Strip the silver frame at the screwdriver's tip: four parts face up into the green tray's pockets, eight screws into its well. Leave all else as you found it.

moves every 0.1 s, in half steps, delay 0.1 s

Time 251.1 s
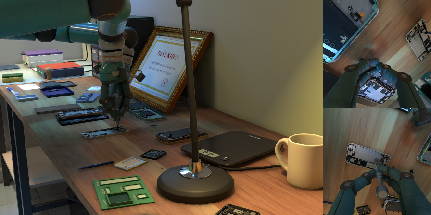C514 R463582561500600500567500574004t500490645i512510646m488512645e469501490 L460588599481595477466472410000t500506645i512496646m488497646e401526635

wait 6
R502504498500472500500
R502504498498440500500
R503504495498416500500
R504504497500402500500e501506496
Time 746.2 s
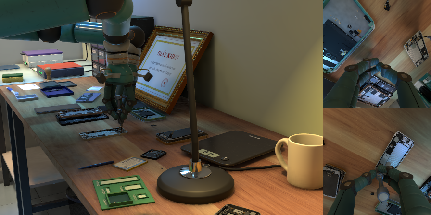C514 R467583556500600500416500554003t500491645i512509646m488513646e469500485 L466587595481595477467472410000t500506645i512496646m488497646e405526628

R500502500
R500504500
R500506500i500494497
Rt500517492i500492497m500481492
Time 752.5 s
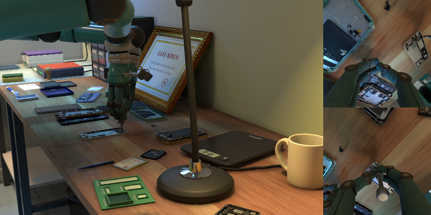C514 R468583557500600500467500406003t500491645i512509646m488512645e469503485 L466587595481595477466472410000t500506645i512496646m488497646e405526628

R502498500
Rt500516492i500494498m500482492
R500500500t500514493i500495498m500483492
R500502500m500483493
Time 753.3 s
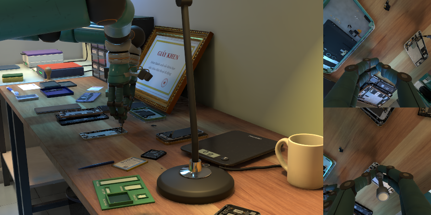C514 R468583557500600500467500406004t500490645i512509646m488513646e469503485 L466587595481595477466472410000t500506645i512496646m488497646e405526628

Rt500519490i500491496m500480490
Rt500521489i500489496m500478490
R500504498
hold
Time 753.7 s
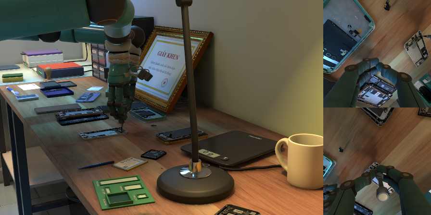C514 R468583557500600500467500406003t500490645i512509646m488512645e469503485 L466587595481595477467472410000t500506645i512496646m488497646e405526628

hold
hold
hold
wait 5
R500502500
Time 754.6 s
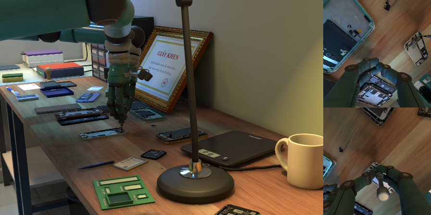C514 R468583557500600500467500406003t500490645i512509646m488513645e469503485 L466587595481595477466472410000t500506645i512496646m488497646e405526628

R500498500
hold
Rt500518491i500491496m500480491
R500502500t500514493i500495497m500483492
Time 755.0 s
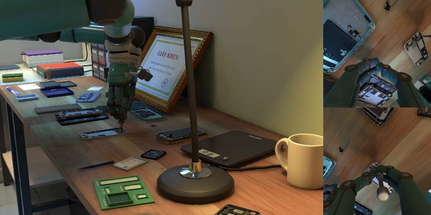C514 R468583557500600500467500406003t500490645i512509646m488513646e469503485 L466587595481595477466472410000t500506645i512496646m488497646e405526628

hold
R500504500
Ri500494498
Rt500516492i500493497
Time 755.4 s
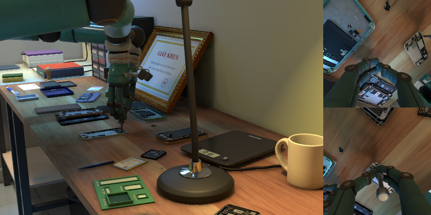C514 R468583557500600500467500406004t500490645i512509646m488513645e469503485 L466587595481595477466472410000t500506645i512496646m488497646e405526628

R502504498t500518491i500491497m500481491
Rt500520490i500490496m500479490
Rt500521489i500489496
R500504500
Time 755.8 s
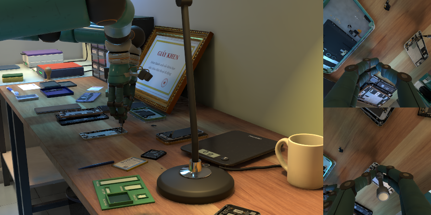C514 R468583557500600500467500406003t500490645i512509646m488513645e469504485 L466587595481595477467472410000t500506645i512496646m488497646e405526628

Ri500489495
hold
hold
hold
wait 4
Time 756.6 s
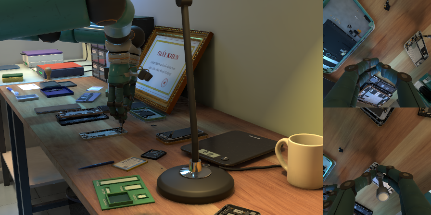C514 R468583557500600500467500406003t500490645i512509646m488513645e469504485 L466587595481595477466472410000t500506645i512496646m488497646e405526628

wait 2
R500502498
R500500498
R500498500
R500496500t500515493i500494498m500482492
R500492500t500514493i500495498m500483492
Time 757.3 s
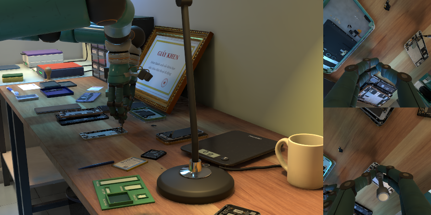C514 R468583557500600500467500406003t500490645i512509646m488513645e469503485 L466587595481595477467472410000t500506645i512496646m488497646e405526628

R500490500m500483493
R500488500500506500500
R500492500500542500500e498488500
R500498498500580500500e498488500
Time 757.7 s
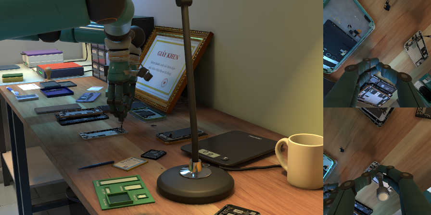C514 R468581557500600500462500407004t500490645i512509646m488513646e469502485 L466587595481595477466472410000t500506645i512496646m488497646e405526628

R500500498500598502500
R499500496500602502500t500517492i500492497m500481492e499494496
R499500496502604500500t500519490i500490495m500480490
R497500496500602498500t500521489i500489495m500478489e498488500
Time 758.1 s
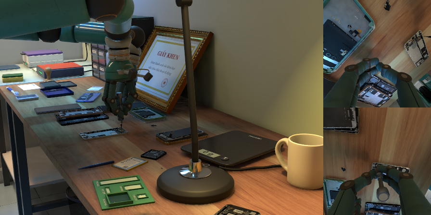C514 R468581556500600500411500455004t500490645i512509646m488513646e469500484 L466588595481595477467472410000t500506645i512496646m488497646e405526628

R498500498500602500500
R496500501500602500500
R498500498502604500500e498490500
R498498498502602500500
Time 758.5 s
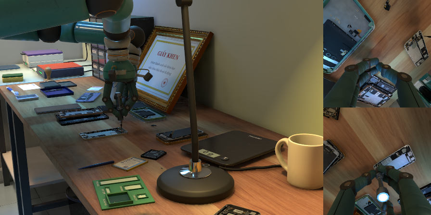C514 R468581556500600500404500529003t500490645i512509646m488513646e469499485 L466587595481595477466472410000t500506645i512496646m488497646e405526629

R498498500500602502500e498488500
R496502501500604502500
R496500503500604500500
R496498503500602500500e499490506
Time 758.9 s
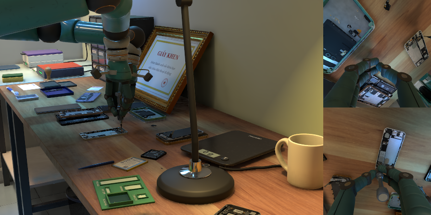C514 R467581556500600500450500587003t500490645i512509646m488513646e468497486 L466587595481595477467472410000t500506645i512496646m488497646e405526629

R498500502500602500500
R498500502502596500500e495488507
R498502502502562500500
hold
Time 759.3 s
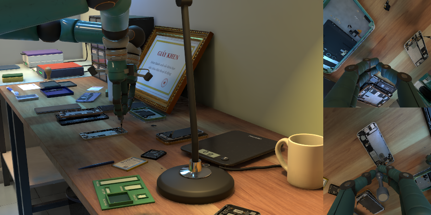C514 R466581556500600500518500598003t500490645i512509646m488513646e468495487 L466587595481595477467472410000t500506645i512496646m488497646e405526628

Rt500518491i500491497m500480491
Rt500514493i500495498m500483492
hold
hold
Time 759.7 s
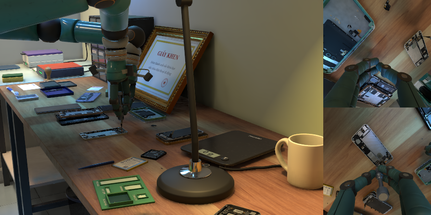C514 R466581556500600500522500598004t500490645i512509646m488513646e468495487 L466587595481595477466472410000t500506645i512496646m488497646e405526628

hold
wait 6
R500500500500544500500
R500500502500588500500e497490505
R501498504500606500500t500516493i500493497
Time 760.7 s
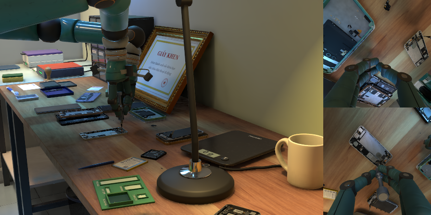C514 R467581556500600500551500586004t500490645i512509646m488513646e467494487 L466587595481595477466472410000t500506645i512496646m488497646e405526629

R501498504500606500500t500518491i500491496m500481491
R501498504502606500500t500520490i500489496m500479490e495484507
R502502502502606500500t500521489i500489495
R502500502502606500500m500478489
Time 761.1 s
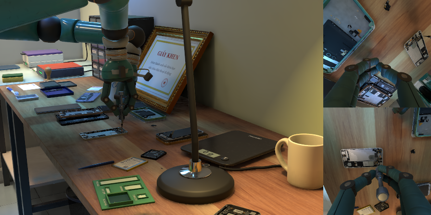C514 R467581557500600500594500535003t500490645i512509646m488513646e467492489 L466587595481595477467472410000t500506645i512496646m488497646e405526629

R502500502500606502500e495488509
R502498502502606502500
R504500501502606500500
R502500500500606500500e493484509
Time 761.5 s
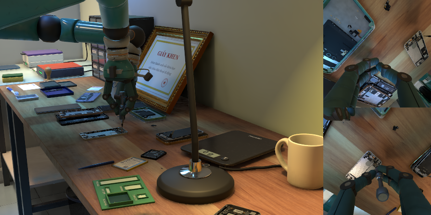C514 R467581557500600500586500450003t500490645i512509646m488513646e466489490 L466587595481595477467472410000t500506645i512496646m488497646e405526628

R502500500500598500500
R502504500500562500500
R502508498500524500500
R502510498t500518490i500491496m500480490
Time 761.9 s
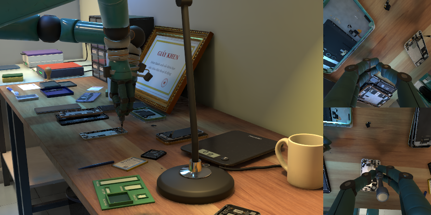C514 R468582557500600500554500416003t500490645i512509646m488513646e465488492 L466587595481595477466472410000t500506645i512496646m488497646e405526629

R500508498t500514493i500495497m500483492
R500506500
R500506500
Ri500494498
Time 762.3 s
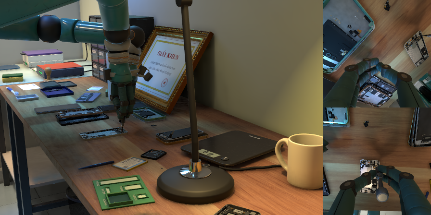C514 R468583557500600500554500416004t500490645i512510646m488513646e465488492 L466587595481595477466472410000t500506645i512496646m488497646e405526629

R500502500
hold
hold
hold
hold
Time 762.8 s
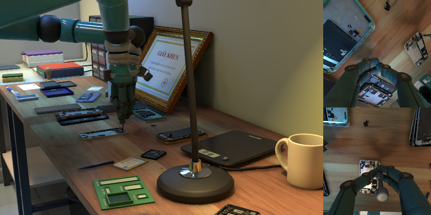C514 R468583557500600500554500416004t500490645i512510646m488513646e465489492 L466587595481595477467472410000t500506645i512496646m488497646e405526629

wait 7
R500496500
R500492500
hold
hold
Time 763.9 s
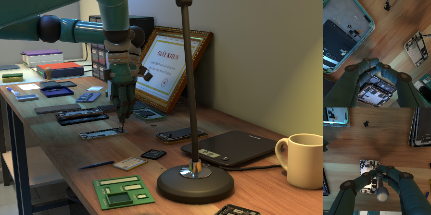C514 R468583557500600500554500416004t500490645i512510646m488513646e465488492 L466587595481595477466472410000t500506645i512496646m488497646e405526629

R498500500
hold
R498500500
R498502500
R500504500
R500504500
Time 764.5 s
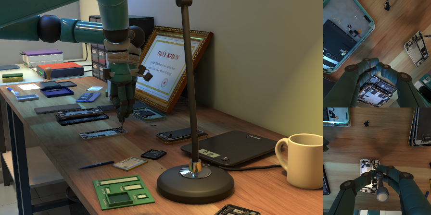C514 R467583557500600500554500416004t500490645i512510646m488513646e465488492 L466587595481595477467472410000t500506645i512496646m488497646e405526629

R500504500
R500504500
hold
Rt500517492i500492497m500482492
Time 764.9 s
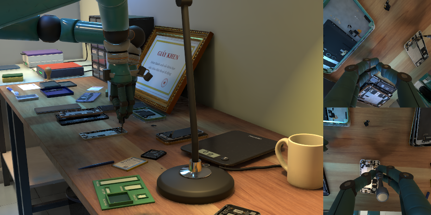C514 R467583557500600500554500416004t500490645i512509646m488513645e465488492 L466587595481595477466472410000t500506645i512496646m488497646e405526629

Rt500519490i500490496m500480490
Rt500521489i500489495m500478490
hold
hold
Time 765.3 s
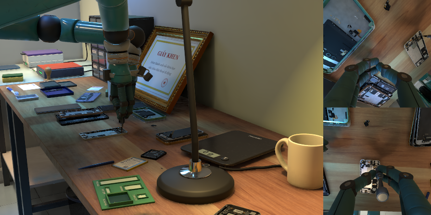C514 R467583557500600500554500416003t500490645i512509646m488512645e465488492 L466587595481595477467472410000t500506645i512496646m488497646e405526629

hold
hold
hold
hold
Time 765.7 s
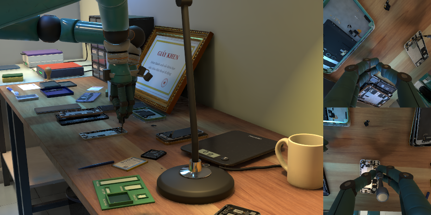C514 R467583557500600500554500416003t500490645i512509646m488512645e465488492 L466587595481595477466472410000t500506645i512496646m488497646e405526629

hold
hold
hold
hold
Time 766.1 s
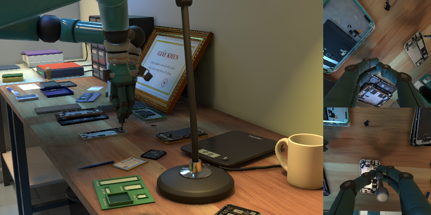C514 R467583557500600500554500416003t500490645i512509646m488512645e465488492 L466587595481595477466472410000t500506645i512496646m488497646e405526629

hold
R500504500500472500500
R498504500500440500500e502504498
R498504498500416500500
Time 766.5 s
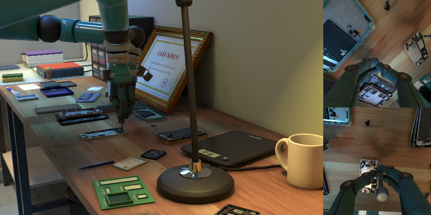C514 R467583557500600500560500420003t500490645i512509646m488513645e465489492 L466587595481595477466472410000t500506645i512496646m488497646e405526629

R496504499498402500500
R498504498498398500500
R498504498500396500500e503510495
R497504496500396500500
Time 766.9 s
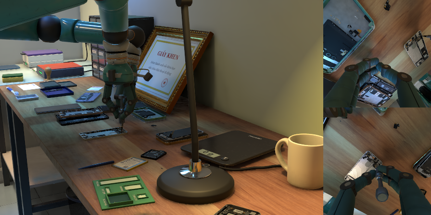C514 R467583557500600500597500474003t500490645i512509646m488512645e466491490 L466587595481595477467472410000t500506645i512496646m488497646e405526629

R495504497498396500500
R497504496498396500500
R499504496498404500500e503508493
R499504496500438500500
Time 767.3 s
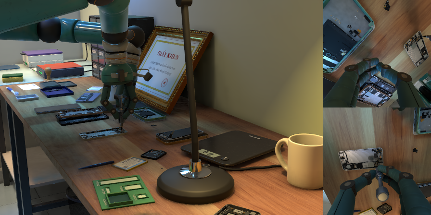C514 R466583557500600500588500548003t500490645i512509646m488512645e467494489 L466587595481595477466472410000t500506645i512496646m488497646e405526629

R500504498500476500500
hold
hold
hold
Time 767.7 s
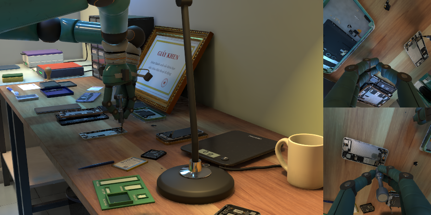C514 R466583556500600500572500570003t500490645i512509646m488513645e467494488 L466587595481595477467472410000t500506645i512496646m488497646e405526628

hold
hold
hold
hold
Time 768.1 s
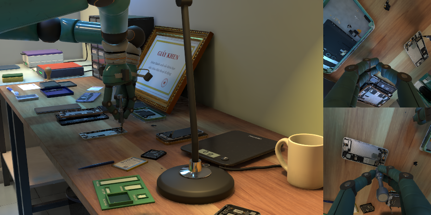C514 R466583556500600500572500570003t500490645i512509646m488513645e467494488 L466587595481595477466472410000t500506645i512496646m488497646e405526628

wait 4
R500498500
R500494500
R500494500t500519491i500492497m500480491
Rt500514493i500495498m500483492
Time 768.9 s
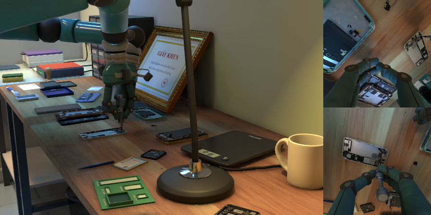C514 R466583556500600500572500570003t500490645i512509646m488513646e467494488 L466587595481595477467472410000t500506645i512496646m488497646e405526629

hold
hold
R500502500
R500504500
